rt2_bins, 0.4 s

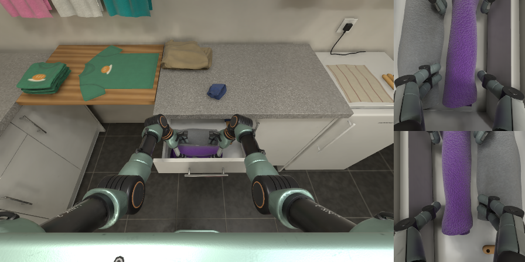R 542 -78 43, 0 43 -90, 100 0 0, 69, tips 0 -44 145, 12 42 147, -12 42 147. L 543 63 44, 1 -43 -90, -100 0 -1, 68, tips 0 43 145, 12 -42 147, -12 -42 147. Base. Head 0 56. Camera 126 0 830, 55 0 -83, 0 -100 0

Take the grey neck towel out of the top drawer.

0 128 127 143 129 126 128 116 128 129 128 128 128 128 128 128 128 128 128 142 127 127 128 117 128 128 128 128 128 128 128 128 128 128 128 128 128 128
